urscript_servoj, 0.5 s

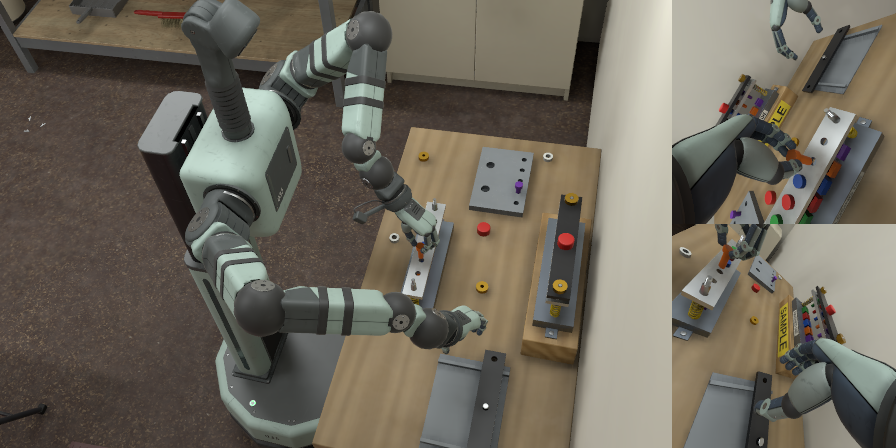R joints 126 46 41 87 28 -35 -94, 557 -245 156, -1 0 -100, 50 87 0, 58, tips 13 4 105, 17 74 105, 3 75 106, -10 75 102. L joints 134 0 60 118 52 10 11, 435 -41 154, 1 0 -100, -96 26 -1, 13, tips 12 -26 104, 20 -51 105, 5 -52 105, -8 -36 47. Torso joints 748. Base. Camera 685 -955 1461, -27 56 -78, 95 28 -13
servoj([2.1942, 0.8054, 0.7176, 1.5131, 0.4962, -0.6110, -1.6385]) # right
rq_move(70) # right
set_thumb([0.013, 0.004, 0.105]) # right
set_index([0.017, 0.074, 0.105]) # right
set_middle([0.003, 0.075, 0.106]) # right
set_ring([-0.010, 0.075, 0.102]) # right
servoj([2.3359, -0.0032, 1.0550, 2.0583, 0.9030, 0.1832, 0.1911]) # left
rq_move(215) # left
set_thumb([0.012, -0.026, 0.104]) # left
set_index([0.020, -0.051, 0.105]) # left
set_middle([0.005, -0.052, 0.105]) # left
set_ring([-0.008, -0.036, 0.047]) # left
set_torso([0.748])
set_base([0.000, 0.000, 0.0000])

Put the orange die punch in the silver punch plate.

rq_move(69) # right
set_index([0.017, 0.075, 0.105]) # right
servoj([2.3147, 0.0037, 1.0449, 2.0400, 0.8845, 0.1742, 0.1705]) # left
rq_move(255) # left
set_thumb([0.013, -0.030, 0.103]) # left
set_index([0.020, -0.050, 0.105]) # left
set_middle([0.005, -0.050, 0.105]) # left
set_ring([-0.008, -0.035, 0.050]) # left
set_base([0.000, 0.000, -0.0002])
